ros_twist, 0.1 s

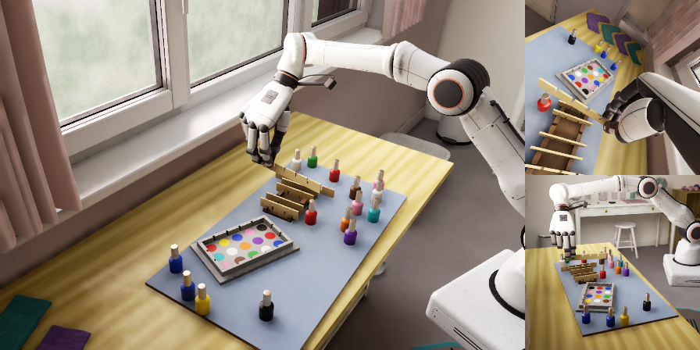R 668 296 141, 0 0 -100, -26 97 0, 0, tips 21 57 176, 34 76 178, 9 77 177, -15 61 80, -31 59 73. Camera -210 923 782, 69 -48 -54, -55 -83 3

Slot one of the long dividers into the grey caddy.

twist: {linear: {x: -0.065, y: 0.033, z: 0.007}, angular: {x: 0.03, y: -0.03, z: -0.68}}
gripper: {position: 0.000}
thumb: {thumb_x: 0.000, thumb_y: 0.000, thumb_z: 0.000}
index: {index_x: 0.000, index_y: 0.000, index_z: 0.000}
middle: {middle_x: 0.000, middle_y: 0.000, middle_z: 0.000}
ring: {ring_x: 0.000, ring_y: 0.000, ring_z: 0.000}
little: {little_x: 0.000, little_y: 0.000, little_z: 0.000}
